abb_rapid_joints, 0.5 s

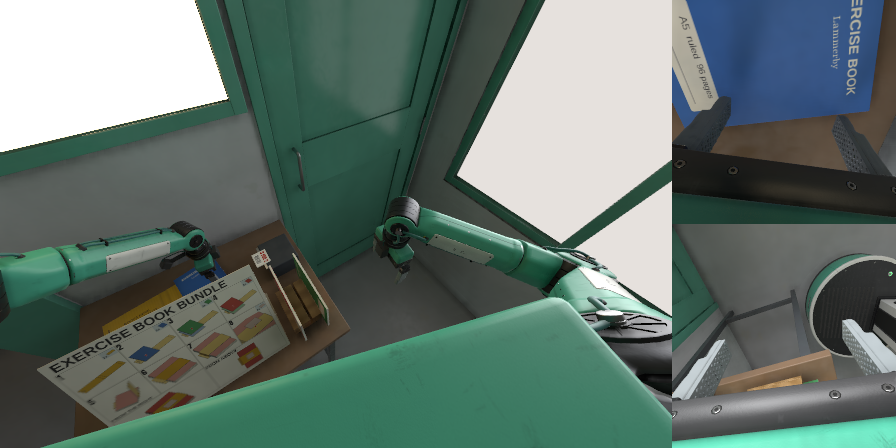R joints 29 51 -48 124 -124 100 -43, 430 -254 179, 0 0 -100, -98 -17 1, 110. L joints 74 38 -114 76 84 -54 145, 624 296 41, 1 0 -100, 97 23 1, 100. Torso joints 822. Base. Head -15 50. Camera 130 -19 788, 61 -16 -77, -25 -97 0
T_ROB_R: MoveAbsJ [29.4,50.9,-48.0,124.3,-124.1,99.7,-43.3], vmax, fine, tool0;
T_ROB_R: g_MoveTo 110.0;
T_ROB_L: MoveAbsJ [74.2,38.3,-113.5,75.9,84.1,-54.3,145.3], vmax, fine, tool0;
T_ROB_L: g_MoveTo 100.1;
Set_torso [821.9];
Set_base [0.0,0.0,0.0];
Set_head [-14.5,50.5];

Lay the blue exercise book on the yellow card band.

T_ROB_L: MoveAbsJ [74.1,43.0,-114.4,79.1,82.7,-52.5,122.9], vmax, fine, tool0;
T_ROB_L: g_MoveTo 104.1;
